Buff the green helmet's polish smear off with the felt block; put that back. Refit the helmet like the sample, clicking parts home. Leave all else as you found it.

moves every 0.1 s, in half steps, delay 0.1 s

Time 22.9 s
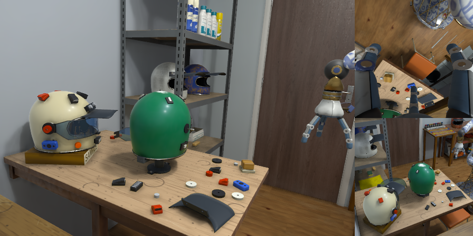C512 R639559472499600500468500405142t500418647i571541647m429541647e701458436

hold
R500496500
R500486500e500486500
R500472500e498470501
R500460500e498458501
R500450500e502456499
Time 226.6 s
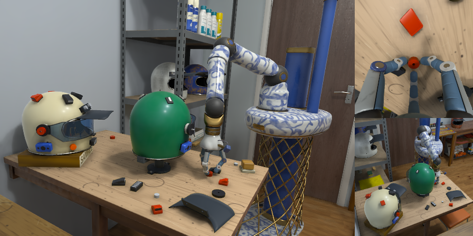C512 R538600483500600499400500499034t500475647i522513647m478512647e552479538

R500510500
hold
hold
R500500500t500506500i495497500m505498500
R500498500t500510500i491495500m509495500
R500496500t500506498i493496497m507496497
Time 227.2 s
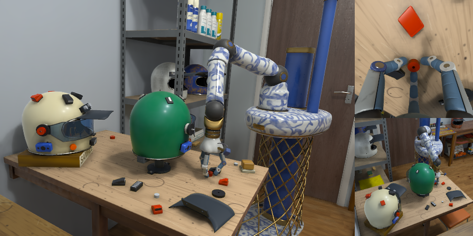C512 R538602483500600499400500499033t500476647i521512647m479512646e552480538

Rt500511495i486492493m514492493
Rt500514493i481489489m519489489
Ri483490490m518490490
Rm517491491
hold
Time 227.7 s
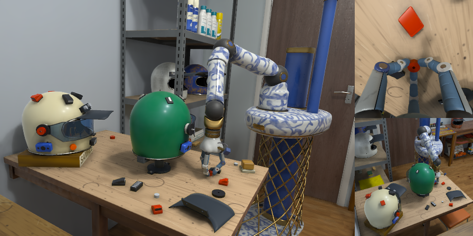C512 R538602483500600498400500499021t500482646i516509645m484509645e552480538

R500496500
R500488500i484490491
R501470502
R501456502
R500454500
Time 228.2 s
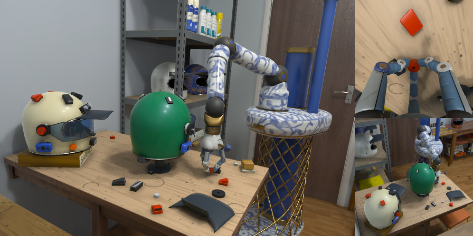C512 R538597483499600498400499499021t500482646i516509645m484509645e552478539

R500464500
R498480501
R500494500
hold
hold
hold
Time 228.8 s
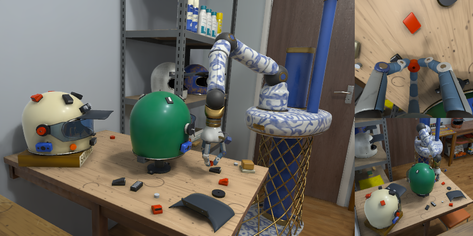C512 R538591483500600498400500499021t500482646i516509645m484509645e554473542

R498496496503502507500
R497492493510504515500
R495486485516506528500
R492480479520508542500
R492478475523508549500
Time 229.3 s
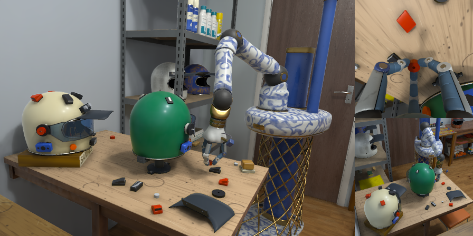C512 R537589481485599507401485502021t500482646i516509645m484509645e558470534

R496478473525508552500
R499478474526510554500
R501476475524510555500
R501476475523508553500
R502474477524508555500
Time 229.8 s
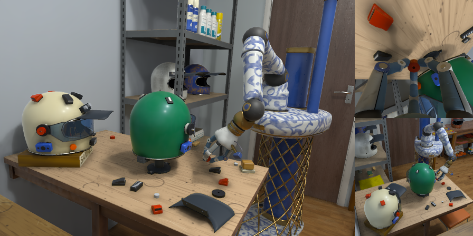C512 R536583475445578529419442502021t500482646i516509645m484509645e577471510

R501468479524508555500
R498462481524506555500
R491456486522506556500
R485448492522504556500
R476438496523502553500
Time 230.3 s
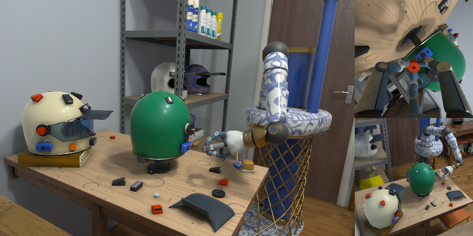C512 R534572471419537546455411491021t500482646i516509645m484509645e593485494

R471434499521502548500
R476444500515502537500
R483462501510500526500
R490482502
hold
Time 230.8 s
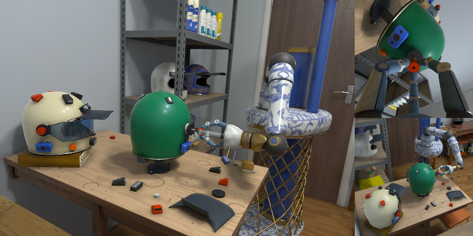C512 R528558471414502550486403479021t500482646i516509645m484509645e599495489

R499500503501500502500
R500500500
hold
hold
hold
R495500504
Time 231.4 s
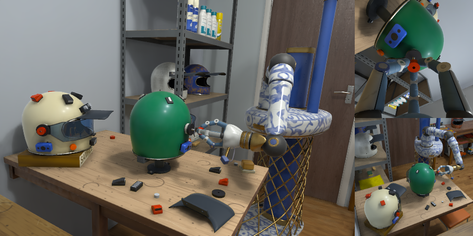C512 R528558471414501550487403479021t500482646i516509645m484509645e599496489

R490500507
R483500510499500498500
R479500512
R483500510e499494503
R486500507
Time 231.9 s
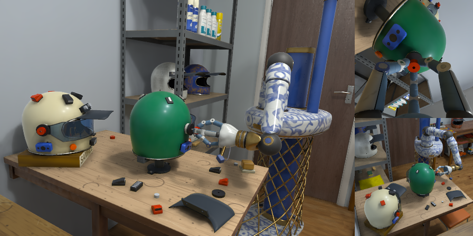C512 R524558473414501550486403479021t500482646i516509645m484509645e597495490

R491498504
hold
hold
R500500500
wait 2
Rt500514493i485490491
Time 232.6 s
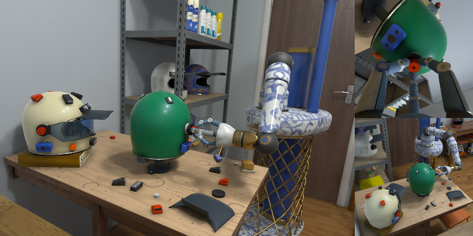C512 R522558474414502550486403479021t500482646i516509645m484509645e597495490

R498500501
hold
R496500502
R496500502
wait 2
R496500502495498503500
R496500502487498506500
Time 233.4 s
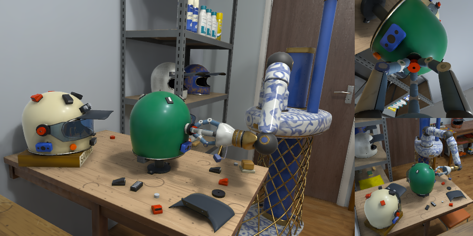C512 R522558474414501550486403479021t500482646i516509645m484509646e597495490

R496500502468500517500
R495500503449502529500
R495500503434500538500
R496500502422500546500
R496498502419500548500
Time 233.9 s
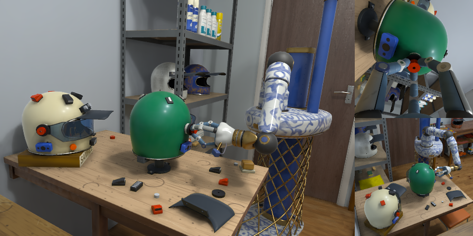C512 R522558474413502550506401513021t500482645i516509645m484510645e597494490

R495498503417500548500
R495500503419500548500
R495500503419502548500
R495500504416502547500
R495500504418500546500
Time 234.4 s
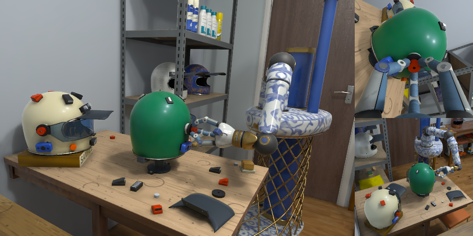C512 R522558474413501550542446573021t500483645i516509645m484510645e599495490

R495498504422500546500
R495500503428500543500e512504497
R495500503446500530500
R497498504467500518500t500513494i483491491m516489491
R495500504483502510500
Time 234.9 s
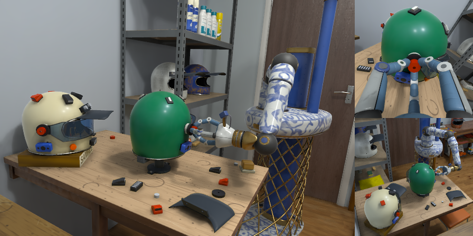C512 R522558474413501550549518585021t500483645i517509645m484510645e601495489

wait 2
R497500504t500510496i487493494m512492494
R499500503t500503498i495497498m504497498
Rt500499500i501500500m500501500
Rt500499500i501501500m499501500
Rt500499500i501501500m499501500
Rt500498500i502501500m498501500
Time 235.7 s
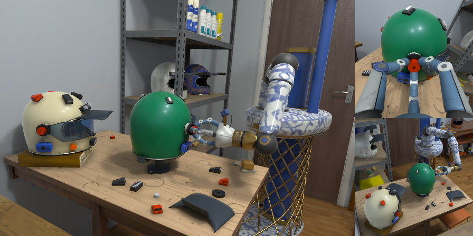C512 R522558474414501550549527583024t500480646i518510646m483510646e601495489

Rt500494500i505503500m495503500
R500500500t500490500i507505500m493504500
R502500499t500492501m494503501
R504498500499500498500m496502501
R510496511i502501501
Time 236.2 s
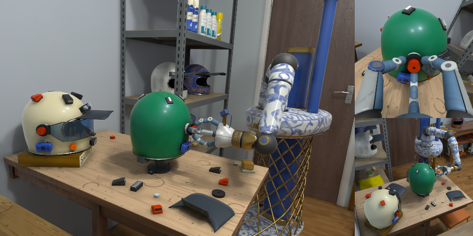C512 R522558474414501550549527583040t500471646i524514646m477514646e601496489

R515492522
R517488527
R517488527m499500500
R517498527
R516512528t500505499
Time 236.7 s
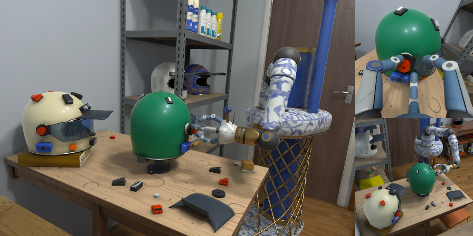C512 R525556479413501550548527583046t500466648i526515647m475515647e603489489

R512528521t500507498
R507540510t500510498
R497546493t500508498
R487538477
R483516475t500495501
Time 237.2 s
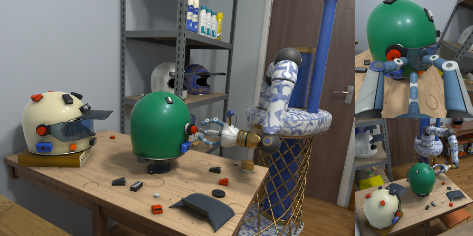C512 R528562483414501550549528583039t500478645i526515647m474515647e603492489

R480502472t500493502
R483486473t500491503
R486472480t500488504
R492462493t500489503
R502464508t500494501
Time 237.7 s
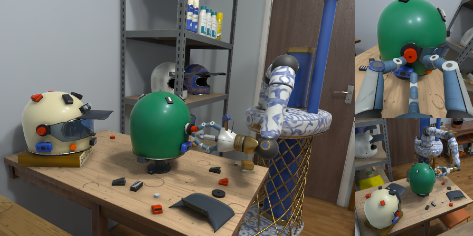C512 R524562476414502550549526583043t500471646i526515647m474515647e601496488

R508474516t500498500
R514484524t500501500
R516498528t500504499
R515512526t500506499
R511526519t500508498
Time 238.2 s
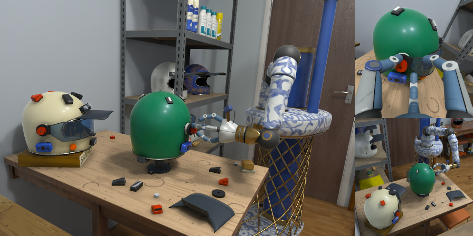C512 R526556481413501550548527583048t500464648i526515647m474515647e603488490

R507538510t500510498
R497548495t500511498
R489548477
R484520472t500497501
R483502473t500494502
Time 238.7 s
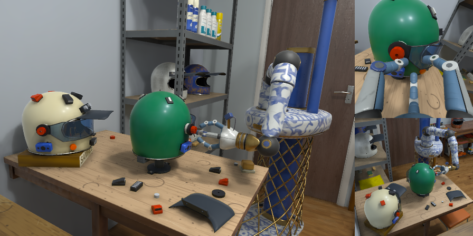C512 R527563482414501550549527583038t500478644i526515647m474515647e602494489

R483486473t500492502
R486472480t500489503
R492462493t500489503
R502464508t500494502
R509474518
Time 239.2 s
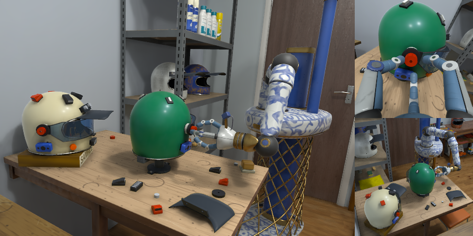C512 R523560476414502550549526583045t500468647i526515647m474515647e601494489

R514484524t500501500
R516498528t500503499
R516512528t500505498
R511526519t500507498
R506538508t500510498
